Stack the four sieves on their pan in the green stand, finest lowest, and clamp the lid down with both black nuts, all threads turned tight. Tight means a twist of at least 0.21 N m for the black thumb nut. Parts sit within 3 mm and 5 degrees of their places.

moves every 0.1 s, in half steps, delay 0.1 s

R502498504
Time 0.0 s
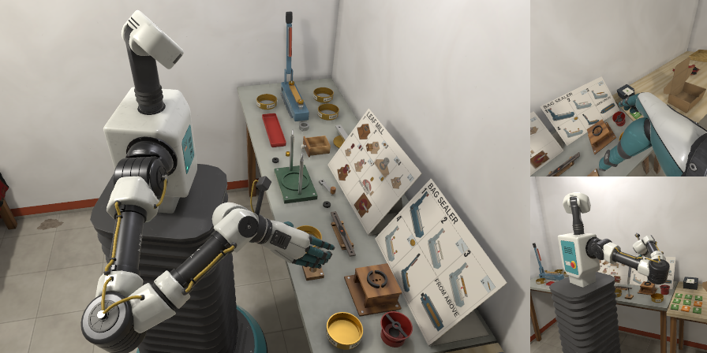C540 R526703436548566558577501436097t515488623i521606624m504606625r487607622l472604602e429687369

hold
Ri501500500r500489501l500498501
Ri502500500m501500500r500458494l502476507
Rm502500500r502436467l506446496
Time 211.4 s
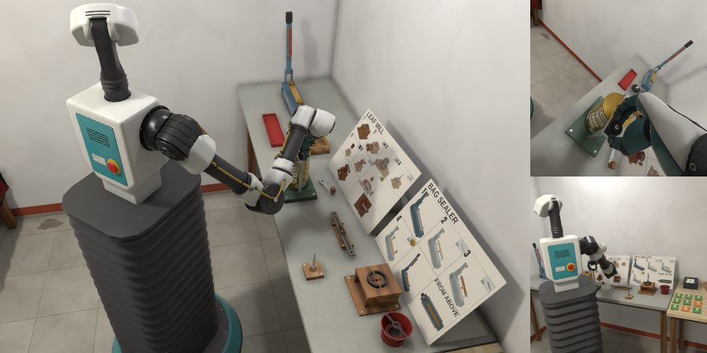C540 R534748578500600499473501596030t515524624i524573625m507564625r490540566l479539560e496731498

R495496498502618499500t501511497m499496498l501500497
R496496502502616499500r500500497
R497496503502614499500i499497500m499493498r500500497l501501497
R497496503500614500500m500493498
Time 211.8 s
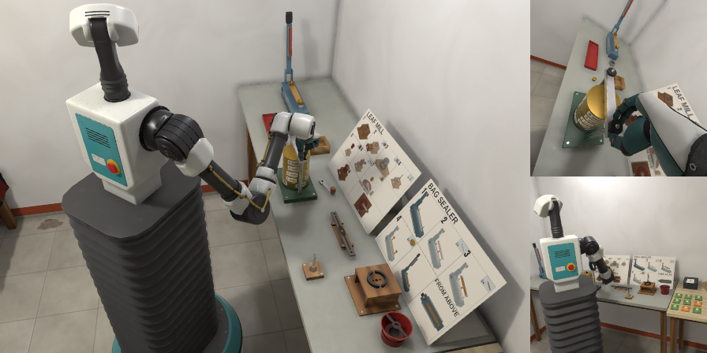C540 R534748578500600500546500589025t514528623i524569624m506565625r490540563l479539557e480741504

R497494503499614498500r500500497
R497496503497618499500t502509498i500499500r500500497l500500498
R496496502497620499500t502510498l500500498
R496496502499622498500t501505499m500497499r500500499l500500499
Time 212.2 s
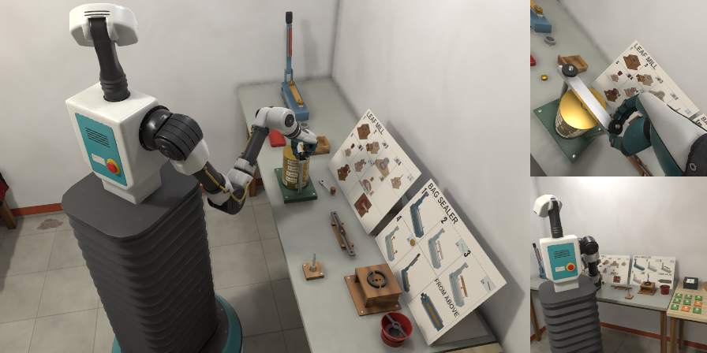C540 R534748578499600500595501532024t514527624i523567625m506565625r491540559l479540554e464741523

R497496503499624498500t500499500m500499500r500500502l500500501
R497494503499576498500t500497500i500502500m500502500r500500502
R498494501499488498500t501496500i500505500m499502499
R497496499500414500500t501497500i500503500
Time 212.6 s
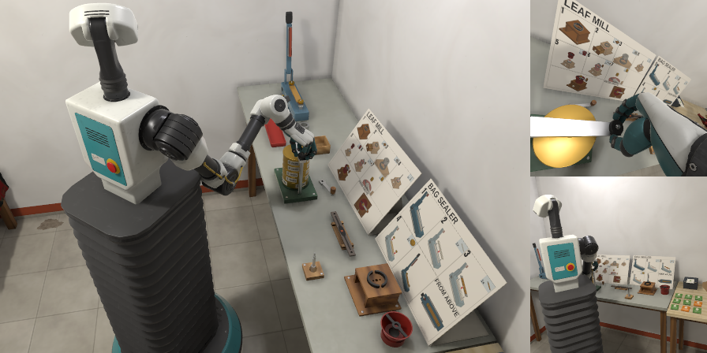C540 R534748578500600500596500471029t513525624i523568625m506568626r491540560l479540554e462737532

R496496495500384500500
R497494497499380498500t501499500m500504500r500500502l500500502
R498494501499384498500t501499500i500501500r500500503l501499502
R499496503500386500500t501498500m501503500r499501503l501499503
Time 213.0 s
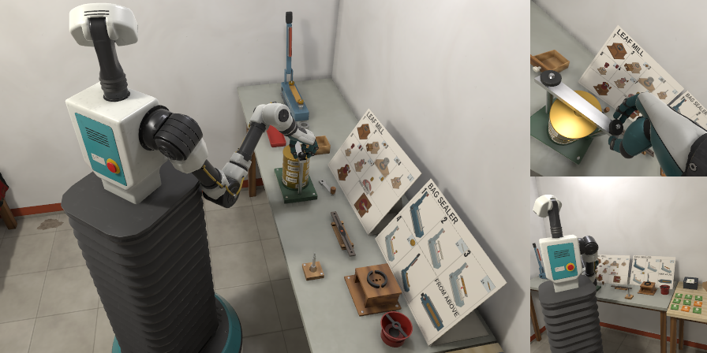C540 R534748578500600499590500544033t514523624i523570625m506571625r491540561l479540555e468743516

R498496501501388502500t501498501i501502501r499501503l500499503
R497496499503390501500t501504501i501497501m500495500r500500503l500500503
R496496500503388501500m500495500
R496496500501384502500t500505500i500495500
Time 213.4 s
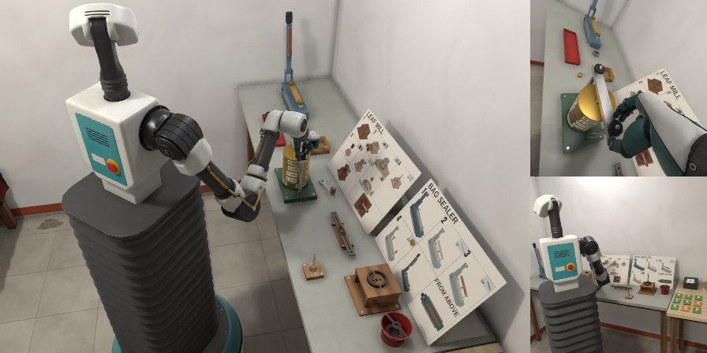C540 R534748578501600499536500593033t515523624i524571626m506570625r490540565l479539559e487737499

R498496501499382503500t500505500i500494500m500495500
R500496500501396502500t500500499i500494500m500495500
R498496501502470504500t500499500i500494500m500498500
R498498501501554502500t499503499i500499499
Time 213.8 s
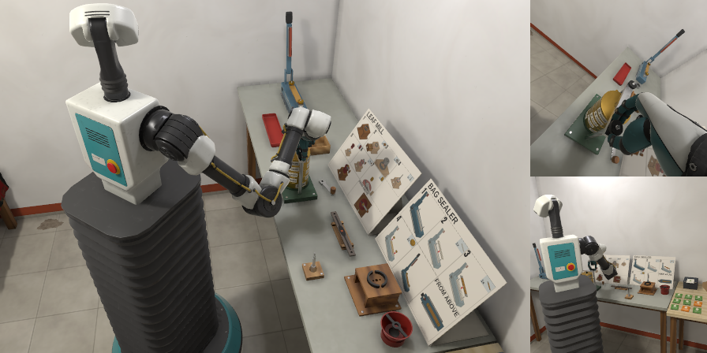C540 R534748578501600500465501594026t516525625i524565626m506565626r491540566l479539559e497729500

R497498499500606500500t499510498i499498499m500499499r500501499l500500499
R497496497502616499500t501514497i499497499m500496498r500500497l500500497
R498496501502618499500t503514497i499495499m500495498
R499496503500616500500t504512498m500494498r500500497
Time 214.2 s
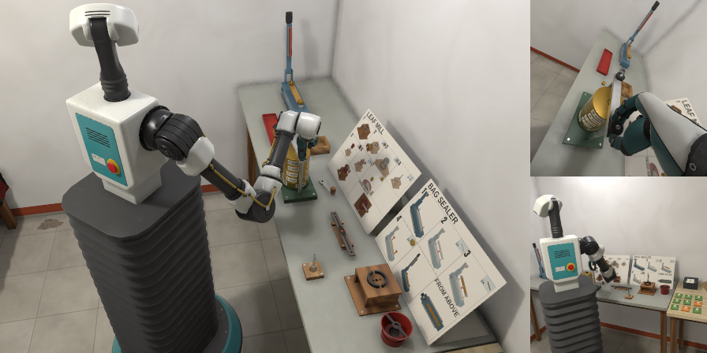C540 R533748578500600500529500596023t513528624i524565626m506566625r491540564l479539557e484739500

R499496503500614500500t504511498i499494498r500500497l501501498
R498496501499612498500l501501498
R498496501497616499500r499500497l501501498
R498496501497620499500t504512497r499500497l500500498
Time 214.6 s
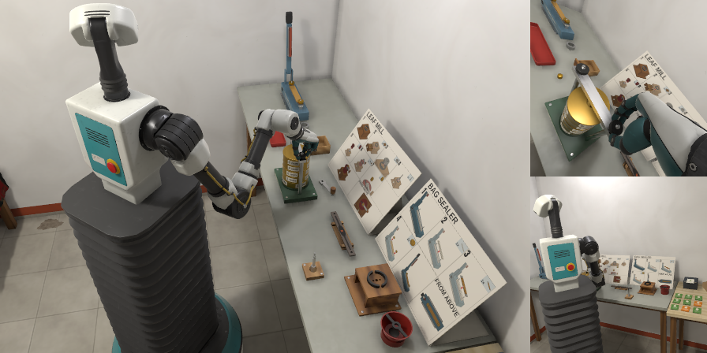C540 R534748578500600501586500550023t514527624i525564625m507565625r491540561l479540555e466742518

R498496501497624499500t502506499i499497499m500497499r500500499l500500499
R498496501497626499500t500499500i500499500m500499500r501500501l500500501
R498494501497600499500t500497500i500502500m500502500
R497494499499556498500t501496500i500504500m500504500
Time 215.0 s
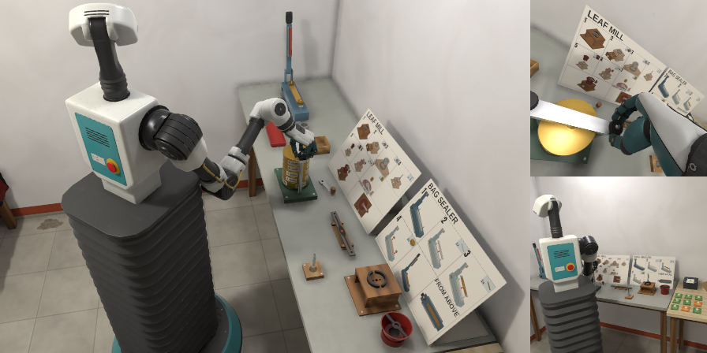C540 R534748578499600500596501472025t513526625i525565625m507566625r491540560l479540554e463736534

R496496500t502494500i500509500m500507500r500500502l500500502
Ri499507500r499500503
R496496500t501498500r499501503
Rr499500503l500500502
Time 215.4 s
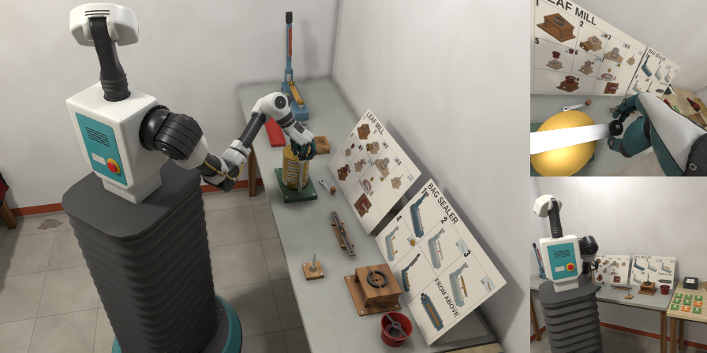C540 R534748578500600500591500458038t515520625i524573625m507573626r491540562l479540556e463735535

hold
R498496501500478500500r500500502l500500502
R497496499500438500500
R497498497500404500500r500500501l500499501
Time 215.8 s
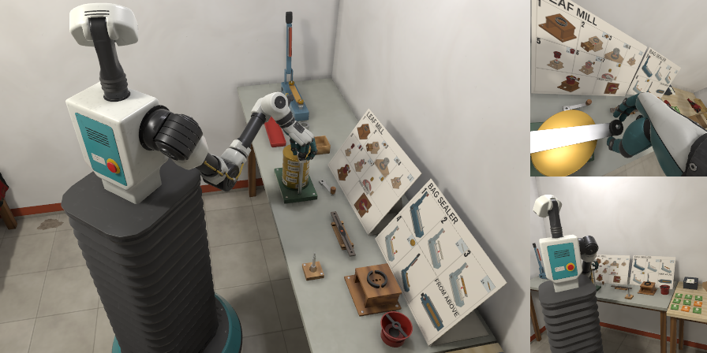C540 R534748578500600500594500467038t515521624i524573625m507573626r490540565l478540558e462737532

R497498497500390500500
R499496498500388500500
R498496501500388500500l501500501
R498496501502388499500
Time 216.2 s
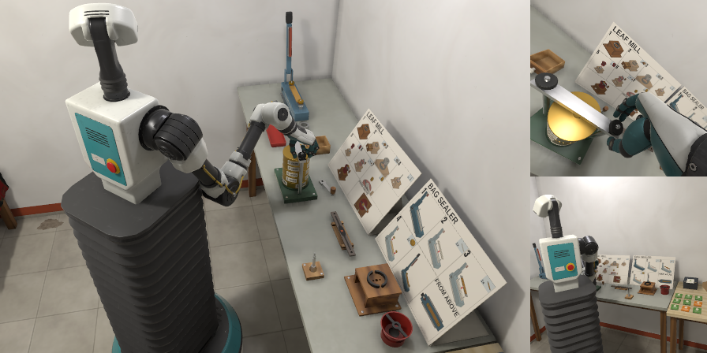C540 R534748578500600499593501537038t515521624i524573625m507573626r490540566l478539559e467742517

R496496500502390499500
R496496500502392499500
R496496500501390502500
R497496499501388502500t500505500i500495500m500494500
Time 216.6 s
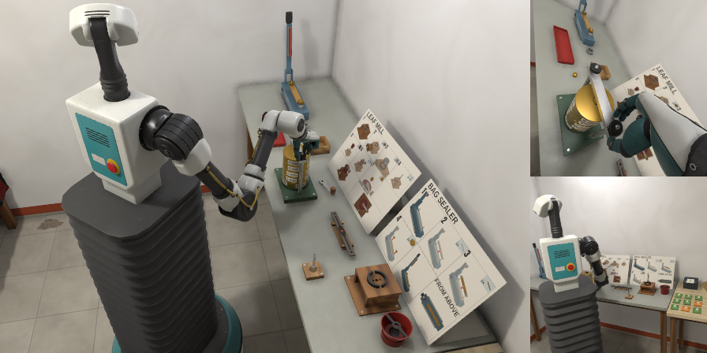C540 R534748578501600499543500590038t515521624i524573625m507573626r490540566l479539560e485739500

R498496501501388502500
R498496501501406502500t500505500i500495500m500494500
R498496501502446504500t500505500i500495500m500494500
Rt499500500i500495500m500494500
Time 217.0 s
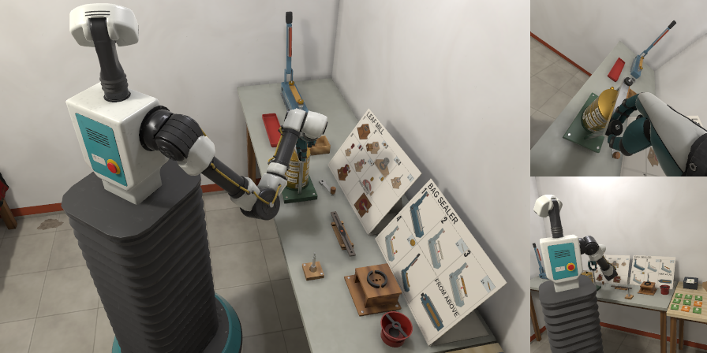C540 R534748578501600500477501597028t515525625i524568625m507567626r490540566l479539560e497730498

R497496499501500502500i500495500m500494500
R497496499500524500500t500503499i500499500m500498499
R497498499498562501500t501516496i499496498m499494497r500500499l500500499
R497498499500592500500t503528491i498490496m499488494r500500497l500500497
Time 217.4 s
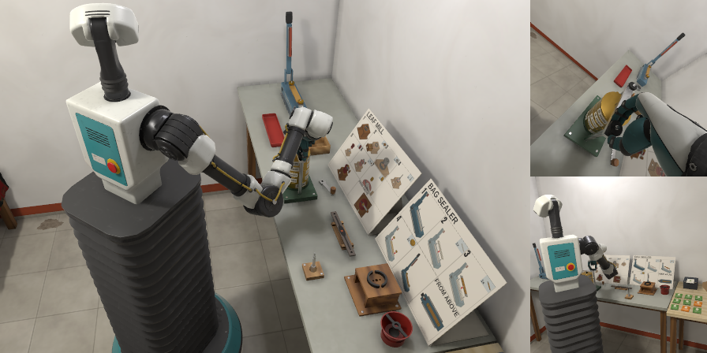C540 R534748578500600500483500599026t515524625i524565626m507565626r490540566l479539560e495732497

R497496499500606500500t505536486i498485495m499483492
R498496501499608498500i498485495m499483492r500500497
R498496501499610498500t507533487m499482492r500500497l501501498
R498496501499610498500l501501498
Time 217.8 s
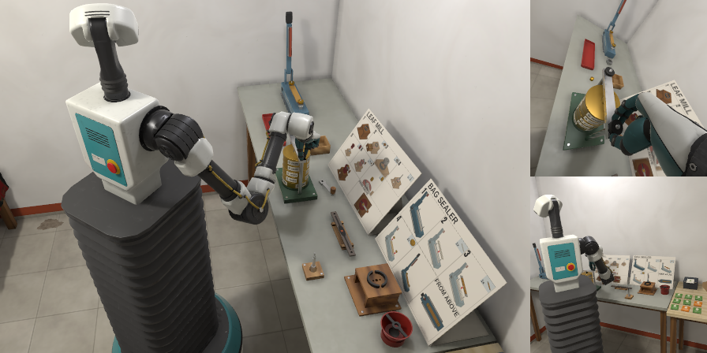C540 R533748578499600500550500586021t512528624i524563625m507564625r490540563l479539557e479741505

R498496501499610498500r500500497l501501498
R498496501497610499500t509533487r500500497l500500498
R497496499497608499500
R497496499497610499500t511533487r500501497l500500498
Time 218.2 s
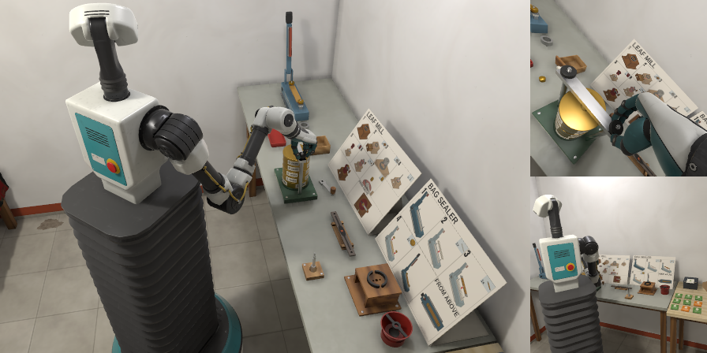C540 R534748578499600501595500531021t511528624i525563625m507565625r490540559l479540554e464742522

R497496499497610499500
R497494499497594499500
R496494500499562498500t512533486m498481491r499501499l500501498
R496494500500530500500t507519495i498492498m499489496r500501500l500500499
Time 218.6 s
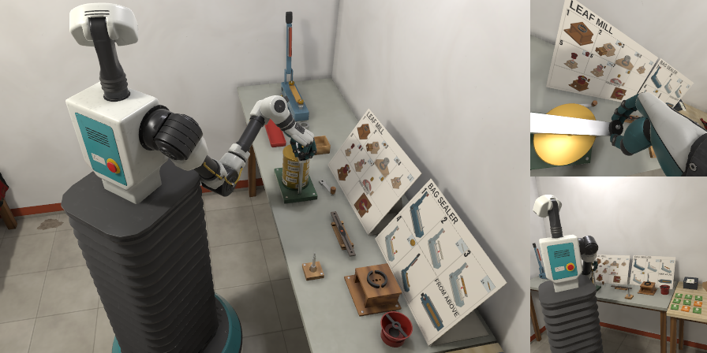C540 R534748578500600500594500465021t512528624i525563625m508565626r490541557l479540552e462736534

Rt500502500i500499500m500499500r500500501l500500501
Rt499498500i500501500m500502500r500499501
Rt499496500i500503500m500504500r500499500l500500501
Rt501492499i500509499m500508499r500499501l500500501
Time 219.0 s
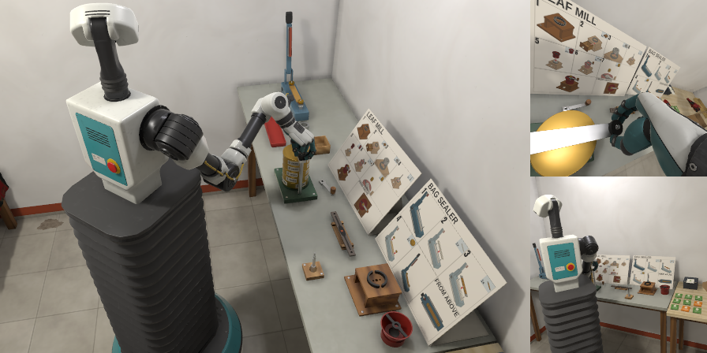C540 R534748578500600500591500458025t511526624i525565625m508567626r490541558l478541553e463735535

Rt503493500i499510500m499508499r500500502l501498503
Rt503496500i499507500m499504499r500501505
Rt503500501i499502501l501498503
Rt502501500r500500503l500500502
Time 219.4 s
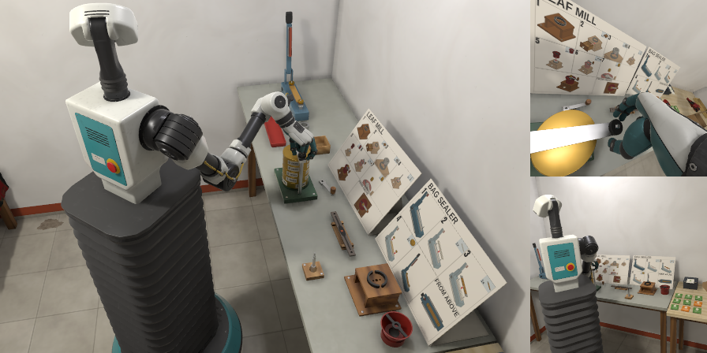C540 R533748578500600500591500458040t513519624i524574625m507574625r490541561l479539556e463735535

Rt501501500i500499500r500500502l500500502
Rr500500502
Rr500500502l500500502
Rr500500502
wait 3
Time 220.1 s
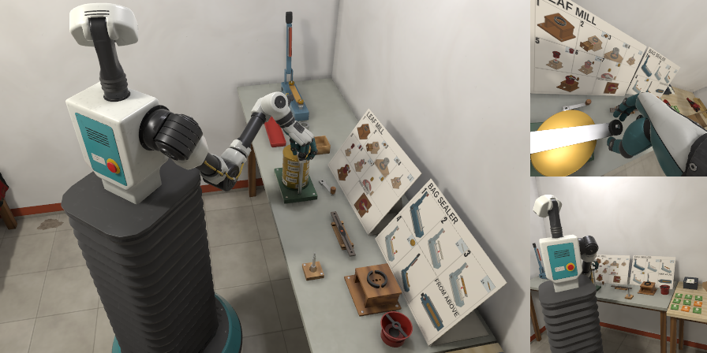C540 R533748578500600500591500458038t515520624i524573625m507574625r490541566l478539559e463735535

R499496498
hold
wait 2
R497496499500466500500
R497496499500432500500t500504500i500495500m500495500
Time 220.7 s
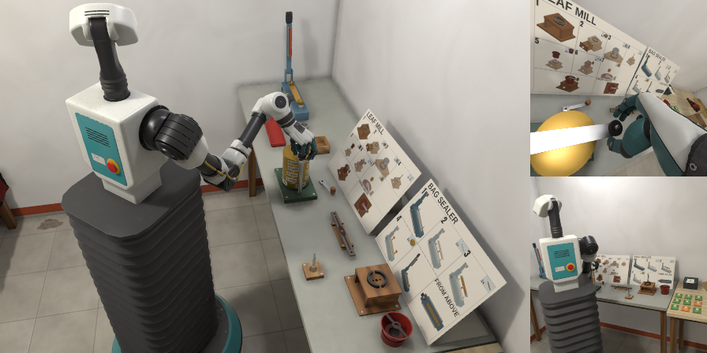C540 R534748578500600500593500464038t515520624i524573625m507574625r490541566l478539559e463736534

R497498497500410500500
R495496498500414500500t500504500i500495500
R497496499501440497500t500504500i500495500m500495500
R498496501501468497500t500504500i500495500
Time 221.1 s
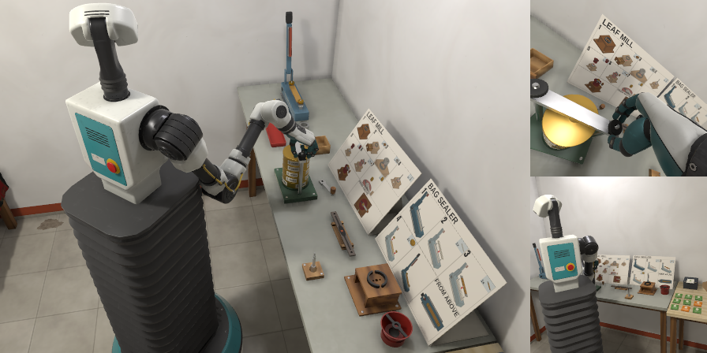C540 R534748578500600500599500517029t515525624i524567625m507568625r490541566l478539559e463741524

R496498502500488500500t500504500i500495500m500495500
Rt500499500i499500500m500495500
R497498499500502500500t501506499i499497499m499498499
R497498499500508500500t502519495i498490497m499492497r500500498l501501499
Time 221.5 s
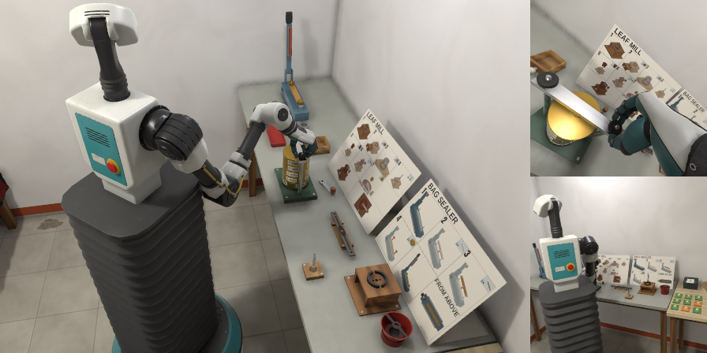C540 R534748578500600500598500522025t515525624i524566626m507565626r490541566l478539559e463741523

R496498500500522500500t503531489i498484495m499487494r500500497l501501497
R496496500500538500500t503529489i498485495
R497496499500546500500t504529489i498484495m500486494r500500497
R499496498500546500500t506530488i497483494m499485493r500500497l500500498
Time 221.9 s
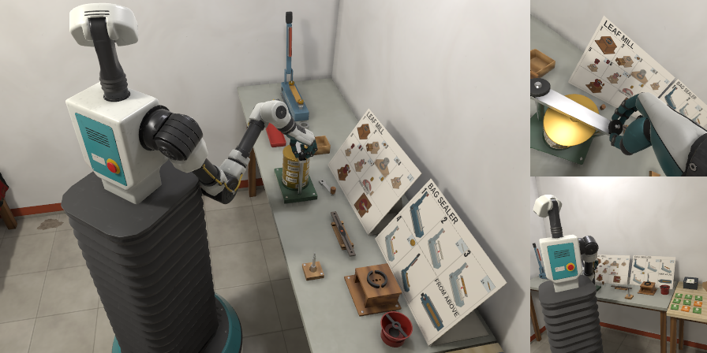C540 R533748578500600500600500501021t512529624i524564625m506565625r490541562l479540556e462740527

R497496499500546500500t508532487i497483494m499483493l500500498
R497496497500548500500r499500497l500500498
R497496497499548498500t510532487l500501498
R497496497499544498500t511532487r500501497l500501498
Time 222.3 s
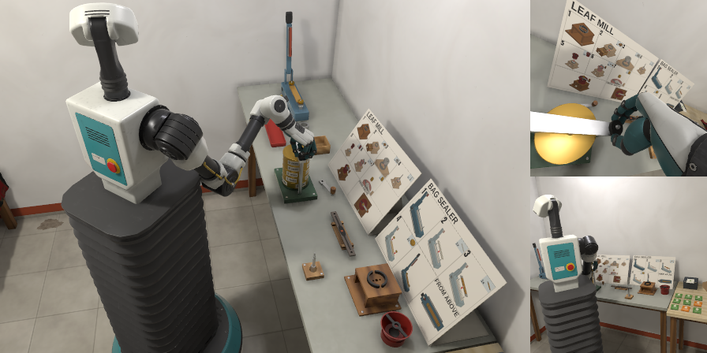C540 R534748578500600500596500470021t510529624i525563625m507565625r490541559l479540554e462737533

R497496497500530500500
Rt512532487m499483492r500501498l500501498
hold
hold
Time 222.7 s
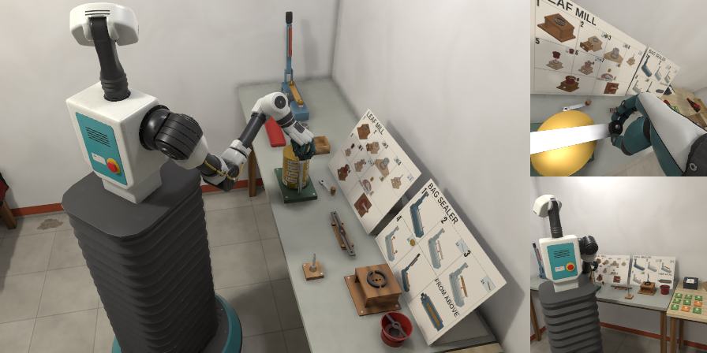C540 R534748578500600500591500458021t511529624i525563625m507565625r490542557l478541551e463735535

Rt506517495i498492498m499491497
R497496499t499500500i500499500m499500500r500500501l500499501
Rt499498500i500502500m500502500
Rt499496500i500504500m500504500
Rt502492500i500509500m500509500r500500502l501500502
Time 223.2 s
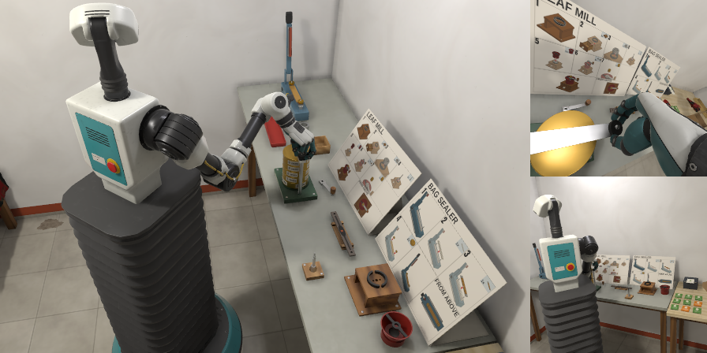C540 R534748578500600500591500458025t510526624i526565625m507566625r490542557l478541552e463735535

Rt504492500i499509500r500499504l500500503
Rt504496500i498506500m500504500l501499503
Ri498502500l500500502
Rt501502500r500500502l500500502
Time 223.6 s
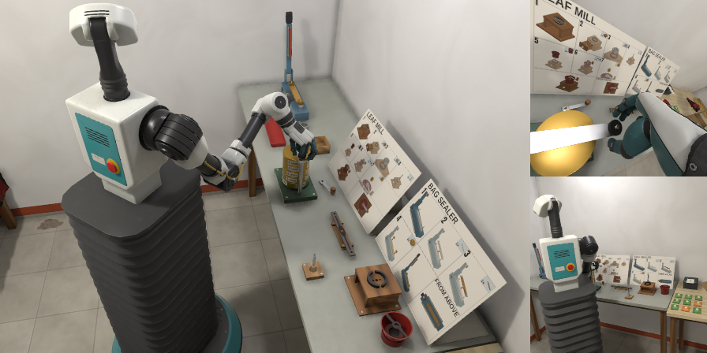C540 R534748578500600500591500458040t514519624i524574625m507574625r490541561l478540555e463735535

Ri500499500r500500502l500500502
Rt501501500r500500502
Rr500500502l500500502
R497496499500482500500r500500502
R497496499500448500500r500500502l501500501
R497498499500422500500t500504500i500495500m500495500l501499502
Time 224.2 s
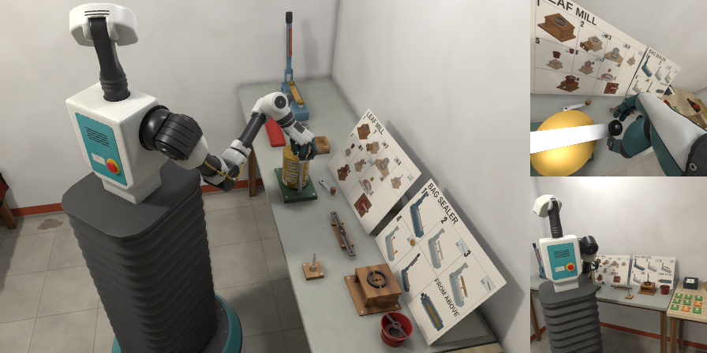C540 R534748578500600500594500465038t515521624i524573625m507574625r490541565l478540558e462737533

R497498497500410500500l501499501
R497496499499426498500t500504500i500495500m500495500
R497496499501456497500t500504500i500494500m500495500
R496496502502482499500i500495500m500495500
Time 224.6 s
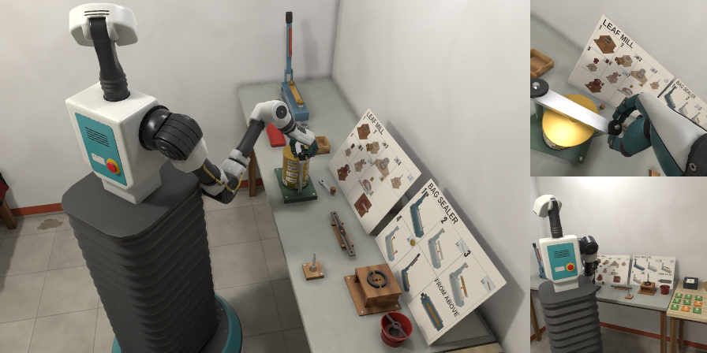C540 R534748578500600499599500517029t515525624i524567625m507568625r490541566l479539559e463741524

R496496502500492500500t500499500i500494500m500495500
Ri500500499m500497500
R497498499500504500500t501512497i499493498m499495498r500500499l500500499
R496498500501516502500t502525493i498487496m499489495r500500497l500500497
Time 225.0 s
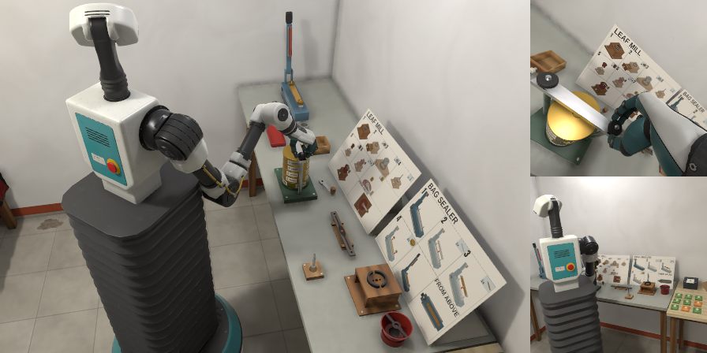C540 R534748578500600499597500522026t515524624i524565626m507565626r490541566l479539559e463741523

R496496500500532500500t503529490i497484495m499487494l501500497
R496496500500542500500t503522493i498488496m500489495r500500497
R497496499500546500500t505525491i497486495m499488494r500500497l501501498
R497496497500546500500t507528490i497485494m499485493l500500498
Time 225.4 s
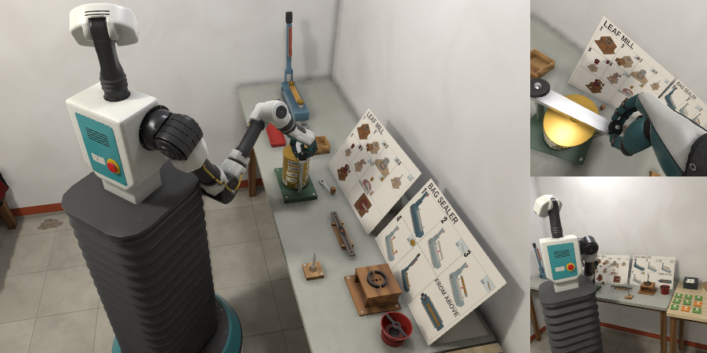C540 R534748578500600500600500501022t511528624i525563625m507565625r490541562l479539556e462739528

R497496497499548498500t509531488i497484494m499483492r500500497l500500498
R497496497499548498500t511531488r500500497l500500498
R497496499500548500500l500501498
R497496499500538500500t514530488i496484494r500501497l500501498
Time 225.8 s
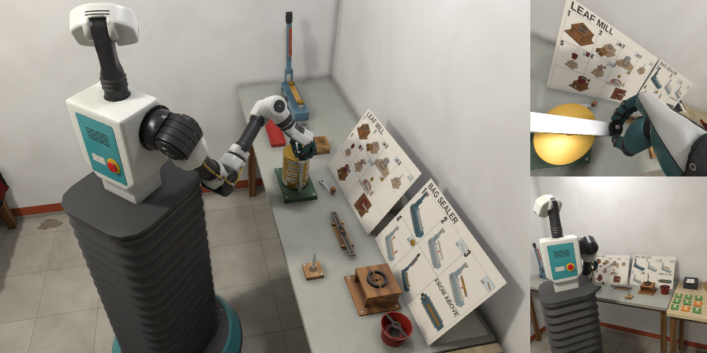C540 R534748578500600500596499470020t507529623i525562625m507564625r490540559l479540554e462736533

hold
Rt517531488l500501499
hold
Rt518531487r499501499l500501499
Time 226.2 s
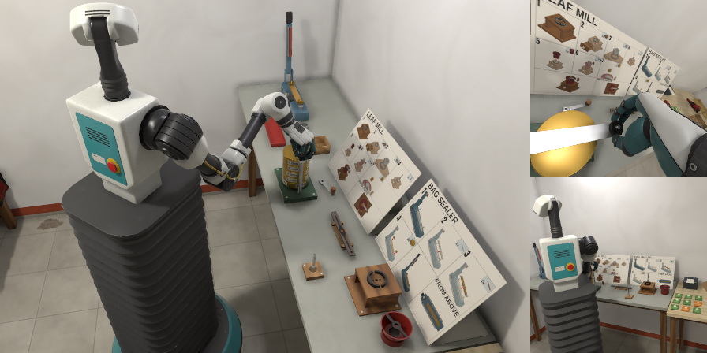C540 R534748578500600500591500459020t510528623i525561625m507564625r490542556l478541551e463735535

Rt513524492i497488496m499487495
R497496497500502500500t504509499i499496499m499495499r500501500
Rt498499500i500501500m500501500r501499501l500499501
R497496497t499497500i500503500m500503500
Rt500495499i500505499m500505499
Rt504492500i500510500m500509500r500499502l501499502
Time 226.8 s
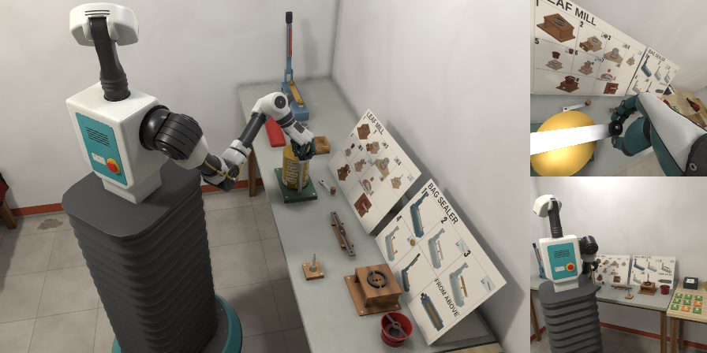C540 R534748578500600500591500458025t508526624i526564625m507567625r491541557l478541552e463735535

Rt505494501i499510500m500505500r499499506l501499505
Rt505497501i498506501
Rm499500500l500499503
Rt502501500i499499500r500500502l500499502
